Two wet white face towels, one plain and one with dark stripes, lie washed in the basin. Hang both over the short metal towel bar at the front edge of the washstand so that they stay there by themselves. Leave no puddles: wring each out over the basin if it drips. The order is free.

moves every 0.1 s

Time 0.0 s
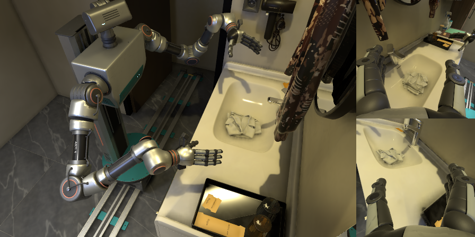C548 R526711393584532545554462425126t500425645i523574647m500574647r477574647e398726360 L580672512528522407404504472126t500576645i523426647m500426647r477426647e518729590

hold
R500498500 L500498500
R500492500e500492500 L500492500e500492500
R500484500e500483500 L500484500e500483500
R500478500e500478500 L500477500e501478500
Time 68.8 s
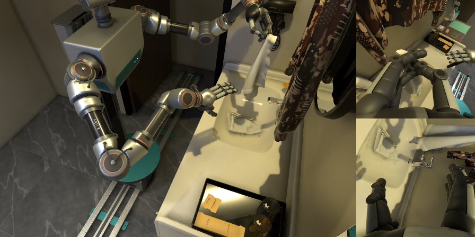C548 R546690442578547541542412522126t500424645i523574647m500574647r477574646e441691363 L589638487525547415404500472000t500498639i523512639m500486651r477510640e536677568

hold
hold
hold
hold
hold
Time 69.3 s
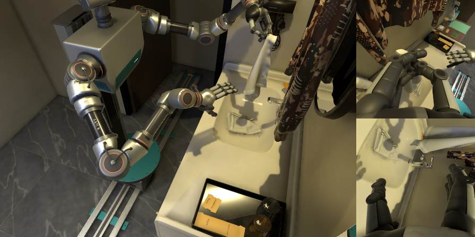C548 R546690442578547541542412522126t500424645i523574647m500574647r477574646e441691363 L589638487525547415404500472000t500498639i523512639m500486651r477510640e536677568

hold
hold
hold
hold
hold
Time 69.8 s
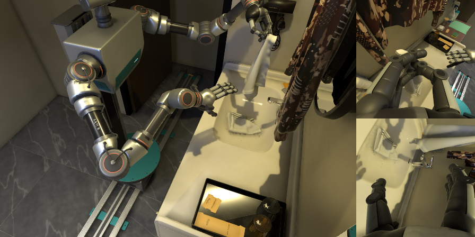C548 R546690442578547541542412522126t500424645i523574647m500574647r477574646e441691363 L589638487525547415404500472000t500498639i523512639m500486651r477510640e536677568

hold
hold
hold
hold
hold
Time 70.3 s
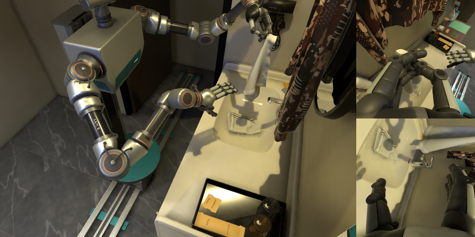C548 R546690442578547541542412522126t500424645i523574647m500574647r477574646e441691363 L589638487525547415404500472000t500498639i523512639m500486651r477510640e536677568

hold
hold
hold
hold
hold
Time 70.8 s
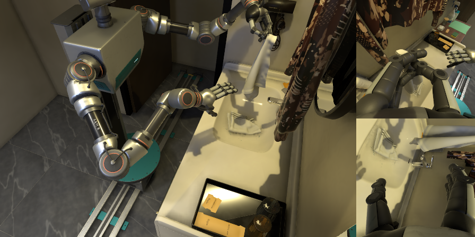C548 R546690442578547541542412522126t500424645i523574647m500574647r477574646e441691363 L589638487525547415404500472000t500498639i523512639m500486651r477510640e536677568

hold
hold
hold
hold
hold
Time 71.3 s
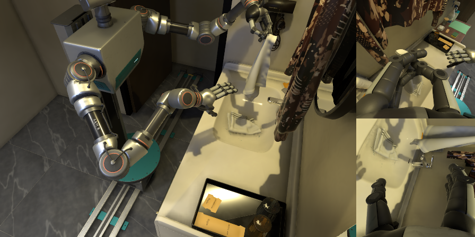C548 R546690442578547541542412522126t500424645i523574647m500574647r477574646e441691363 L589638487525547415404500472000t500498639i523512639m500486651r477510640e536677568

hold
hold
hold
hold
hold
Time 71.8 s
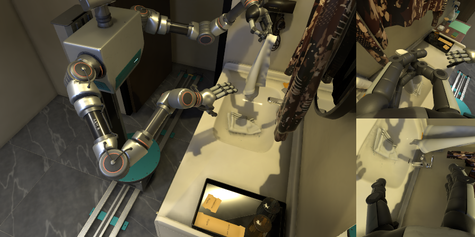C548 R546690442578547541542412522126t500424645i523574647m500574647r477574646e441691363 L589638487525547415404500472000t500498639i523512639m500486651r477510640e536677568

hold
hold
hold
hold
hold
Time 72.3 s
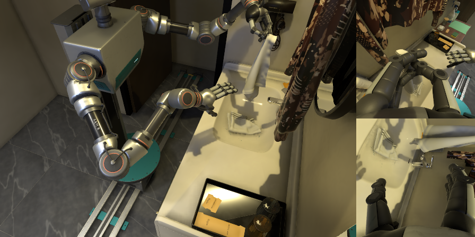C548 R546690442578547541542412522126t500424645i523574647m500574647r477574646e441691363 L589638487525547415404500472000t500498639i523512639m500486651r477510640e536677568

hold
hold
hold
hold
hold
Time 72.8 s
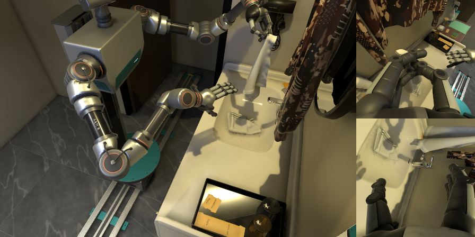C548 R546690442578547541542412522126t500424645i523574647m500574647r477574646e441691363 L589638487525547415404500472000t500498639i523512639m500486651r477510640e536677568

hold
hold
hold
hold
hold
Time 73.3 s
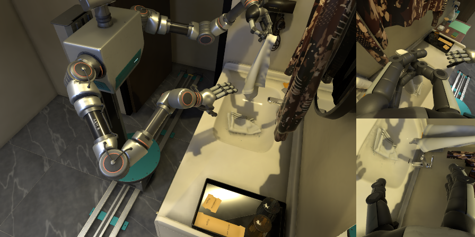C548 R546690442578547541542412522126t500424645i523574647m500574647r477574646e441691363 L589638487525547415404500472000t500498639i523512639m500486651r477510640e536677568

hold
hold
hold
hold
hold
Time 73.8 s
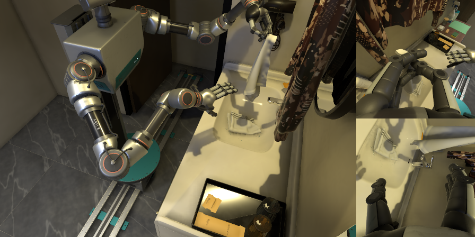C548 R546690442578547541542412522126t500424645i523574647m500574647r477574646e441691363 L589638487525547415404500472000t500498639i523512639m500486651r477510640e536677568

hold
hold
hold
hold
hold
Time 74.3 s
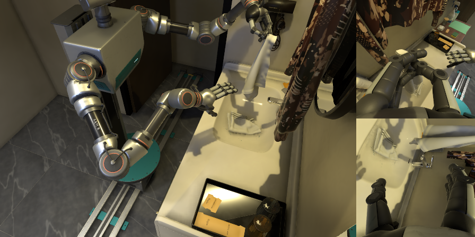C548 R546690442578547541542412522126t500424645i523574647m500574647r477574646e441691363 L589638487525547415404500472000t500498639i523512639m500486651r477510640e536677568

hold
hold
hold
hold
hold
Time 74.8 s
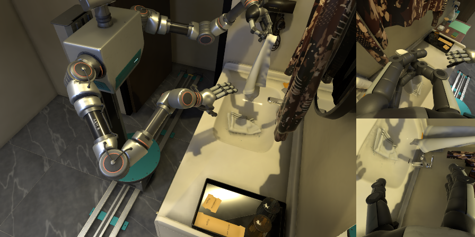C548 R546690442578547541542412522126t500424645i523574647m500574647r477574646e441691363 L589638487525547415404500472000t500498639i523512639m500486651r477510640e536677568

hold
hold
R485514500499502502500 L496500498
R469528500498504503500 L492500496
R463532499498504504500 L486500493
